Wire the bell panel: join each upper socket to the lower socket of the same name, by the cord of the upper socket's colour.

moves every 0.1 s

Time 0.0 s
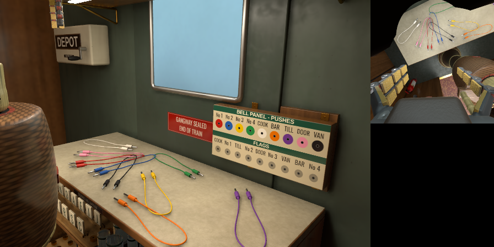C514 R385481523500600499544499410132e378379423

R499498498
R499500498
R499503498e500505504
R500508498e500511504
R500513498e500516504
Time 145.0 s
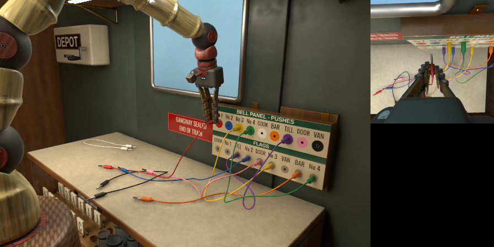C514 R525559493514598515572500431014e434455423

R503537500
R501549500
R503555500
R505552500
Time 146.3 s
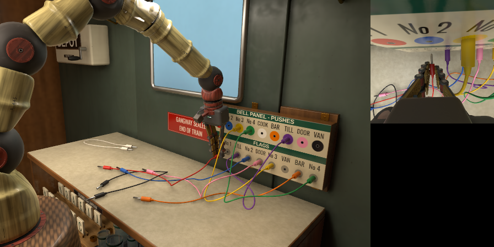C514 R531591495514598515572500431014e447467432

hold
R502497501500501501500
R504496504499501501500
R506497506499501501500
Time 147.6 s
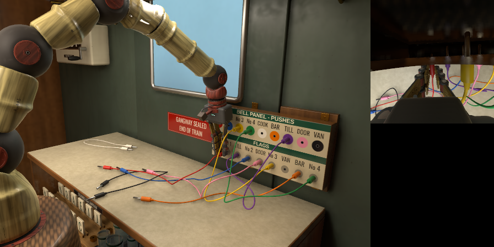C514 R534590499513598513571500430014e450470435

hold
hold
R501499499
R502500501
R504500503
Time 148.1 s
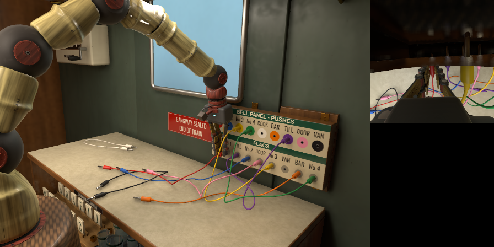C514 R534590499513598514571500430014e450470435

R506500505
R506500505
R505500503500500500510
R503500501500500500508
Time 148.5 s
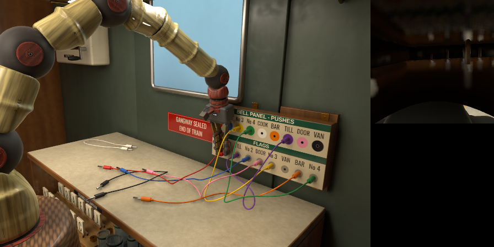C514 R536590501513598513571500430014e452472436

hold
hold
hold
hold
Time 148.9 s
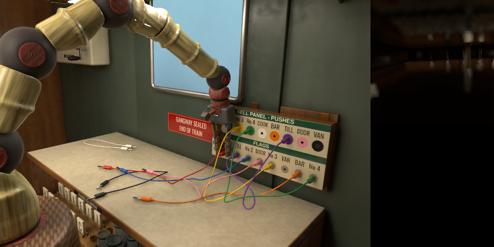C514 R536591501512598513572500430022e452472437

R497497498
R488497488501500499500
R479498477502500498500
R476498474
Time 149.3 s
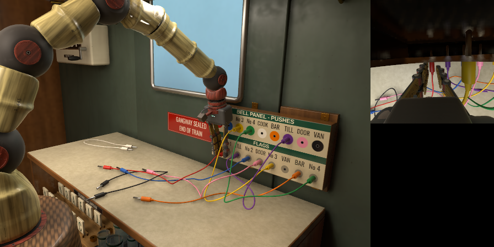C514 R533591497514598514572500430022e449469433

R481498479
R490499489
hold
hold
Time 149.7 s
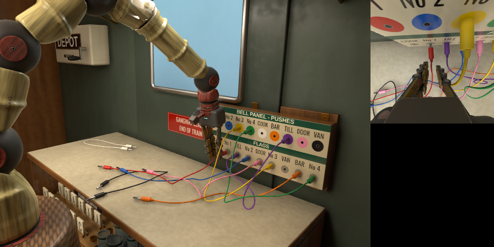C514 R528591492515598515571500430022e445466430

R500498499500499500478
hold
R499497498500500500500
hold
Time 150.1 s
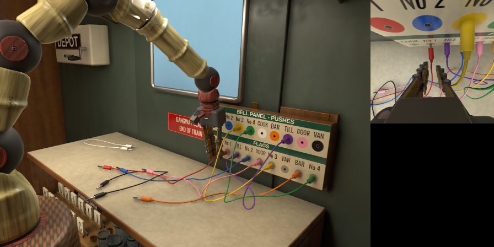C514 R528591492515598515572500431022e445465430

hold
hold
hold
hold
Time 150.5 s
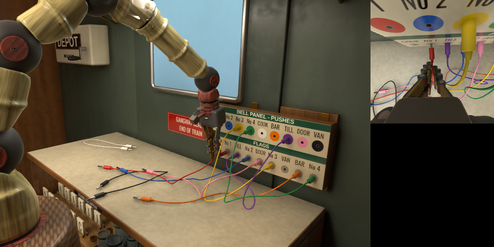C514 R528591492514598515572500430004e445466430

R502498500
R505498504
R509498507
R511498509
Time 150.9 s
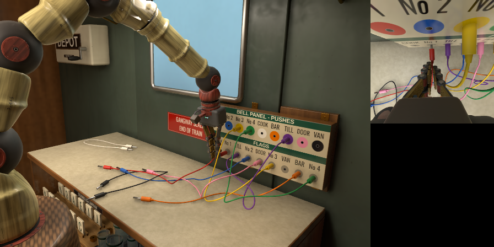C514 R528591493513598514572500431003e446467431

R513498511
R516499513
R514499512
hold
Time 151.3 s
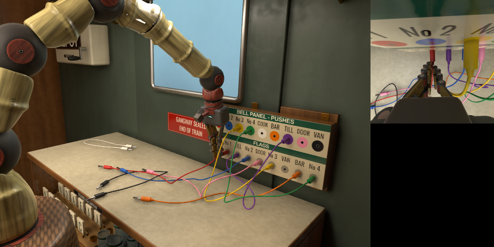C514 R530591496512598513572500431003e449469434

R508497504
R505497500
R502497497
R501496496
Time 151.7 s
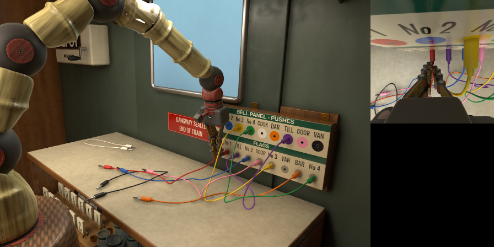C514 R530591496513598514572500431003e449469433

R501496496501500498525
hold
hold
R502497499501501499500
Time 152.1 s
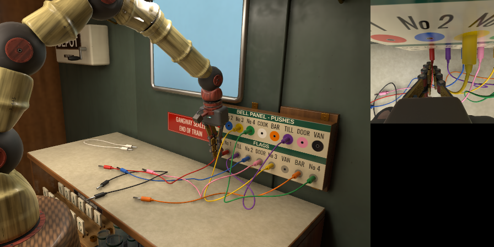C514 R530591495513598514572500431003e448468432

hold
hold
hold
hold
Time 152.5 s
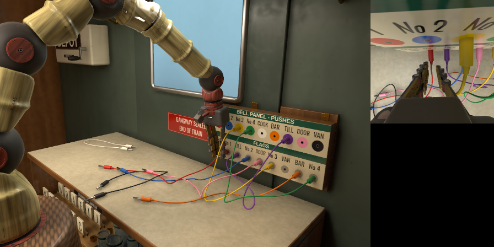C514 R531591495514598515572500430026e447467432

hold
hold
hold
hold
hold
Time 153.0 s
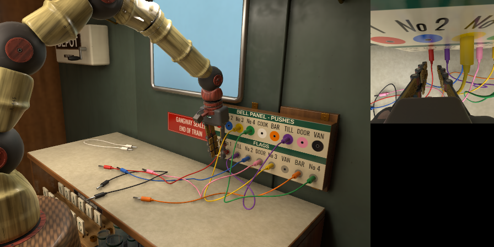C514 R531591495514598515572500430029e447467432

R498496497
R495493494500501500500
R489489488
R483485482
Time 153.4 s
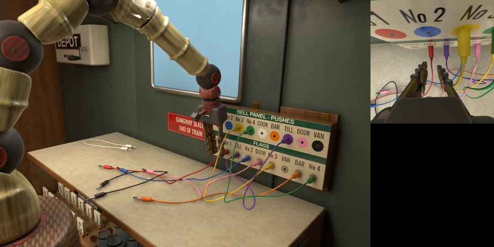C514 R528588492514598514571500430028e445465430

R477479476
R475472473
R479462478
R486453486
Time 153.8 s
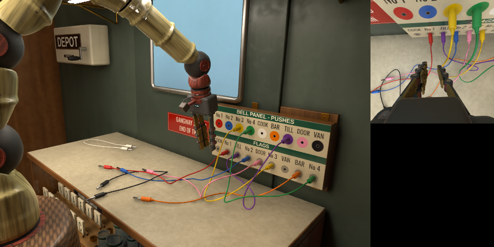C514 R519576483515598515571500430029e434457421

R494452493
R497456496500499501500
R494465496500495500500
R488472495500490500500
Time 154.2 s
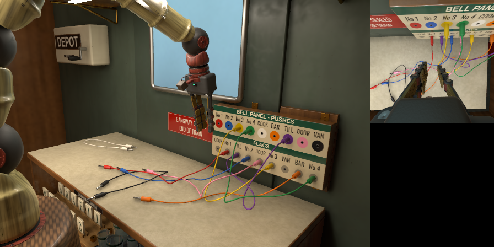C514 R517561482514598516574500433029e427452416

R478483492499481500500
R472490491499473500500
R468498491500468500500
R468502492500466500500
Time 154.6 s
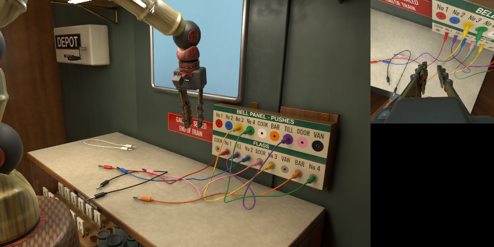C514 R506558479508598519594499465029e420449411

R468506492500466501500
R468508493500466501500
R468509493500467500500
R468509493500466500500
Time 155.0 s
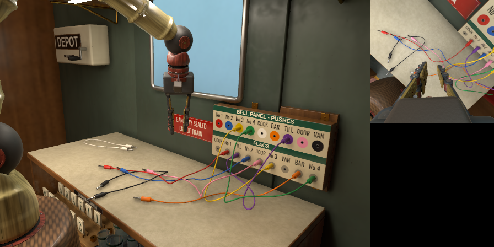C514 R493561476498598521599499511029e416448408

R467509493500466500500
R468511493499466500500
R468511494499467500500
R468511494500467500500
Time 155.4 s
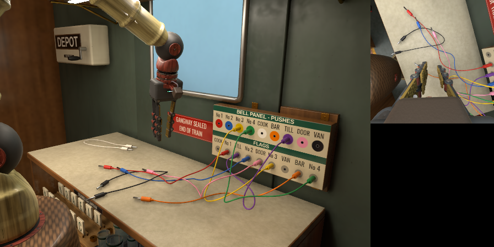C514 R480566474489598517584500555028e413448407

R468512494500467501500
R468513494500466501500
R469513494500466500500
R468513494500467500500
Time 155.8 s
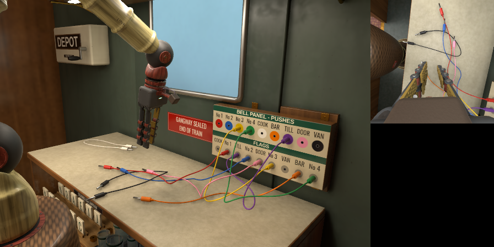C514 R468572472482598510550500587029e411448408

R467514494500467500500
R467514494500467500500
R468515494500467500500
R468516494500467500500
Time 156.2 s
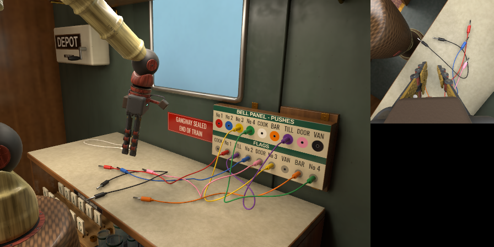C514 R455578470480598501506500600028e409449408

R468518495500467501500
R468518495500467501500
R467520494500467500500
R468521494500468500500
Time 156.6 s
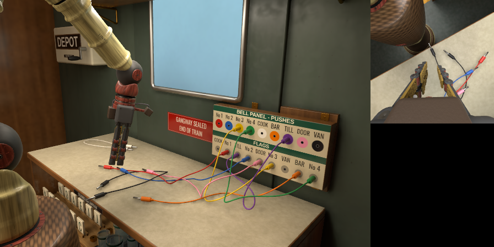C514 R442587469482598491461501592029e407450410

R471523495500472500500
R476524496500476501500
R484522497501484501500
R490517497501490500500
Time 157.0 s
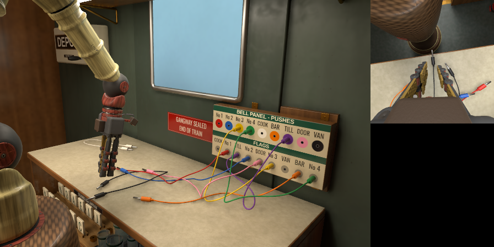C514 R433596468484598486435500576029e407452415

R495511498501496500500
R498506498
hold
R500500499
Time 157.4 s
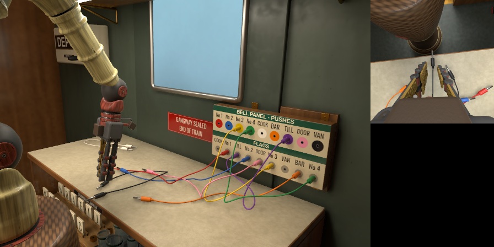C514 R433599467484598486433500575029e408453416

hold
hold
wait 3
R500498500
hold
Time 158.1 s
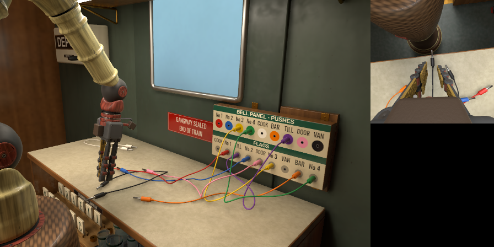C514 R433599468484598486434500575029e408453416

hold
hold
R498502498500499500500
R496506497
R496515496500499500500
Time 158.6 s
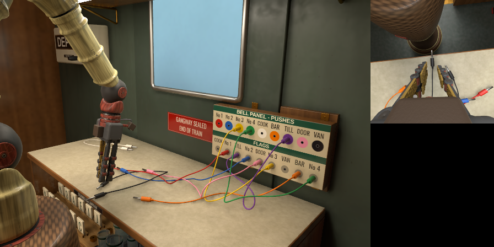C514 R432601467485598486433500574029e408454417

R497522497
R498526497
R498525498
R499521499
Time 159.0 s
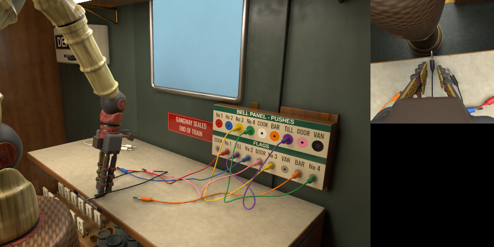C514 R431611467484598486433500574029e411457424

R499516498
R500509499
hold
R499504499500499500472
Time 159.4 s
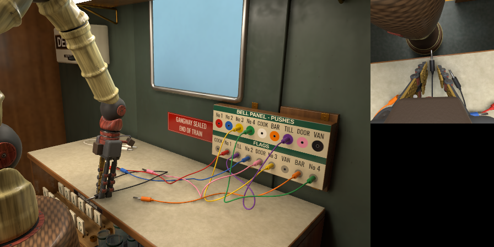C514 R431614467485598486433501574028e413459426

hold
Re505498508
R499504499501500501500
hold
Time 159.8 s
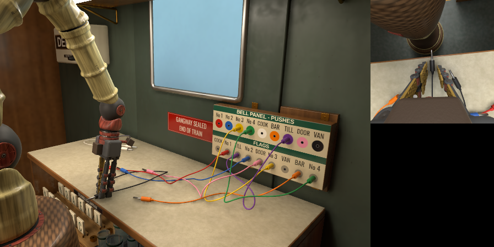C514 R431614467486598485433502574027e413459427

hold
hold
hold
R497503501
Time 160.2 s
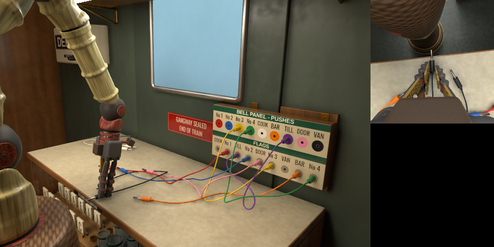C514 R432615466486598485433502574014e413459427

hold
hold
hold
R499494499500500501500
R501484498500501500500
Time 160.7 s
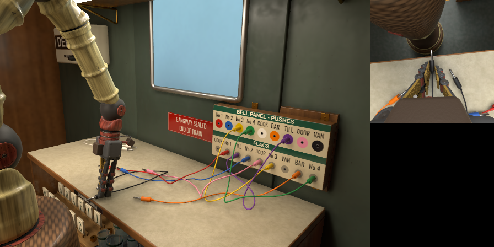C514 R432614466486598485433501574014e413459427

R506467498500504499500
R511454496500508500500
R521447496500515500500
R529447496499522501500
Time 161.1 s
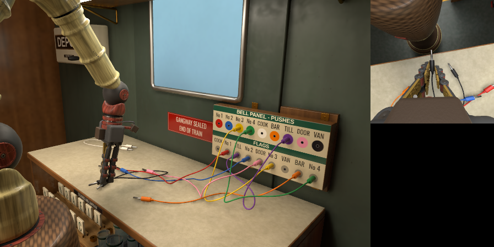C514 R436599466485598488441501581014e409452416

R536451497499527500500
R539456496499529500500
R541463496499530500500
R542467495500531500500
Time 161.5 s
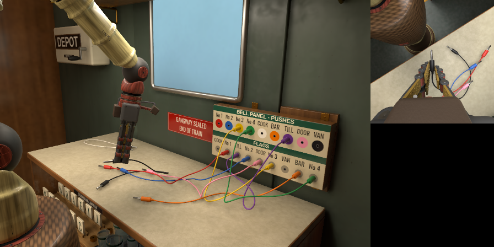C514 R451582465480598494476501597014e408449409

R542471495500531500500
R542474495500531500500
R542477496500531500500
R542479496500531500500
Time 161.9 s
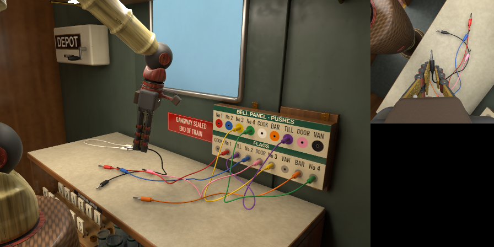C514 R468572464479598503519501598014e412448407

R543480496500532499500
R543481495499532499500
R542483495500532499500
R542484495500531499500
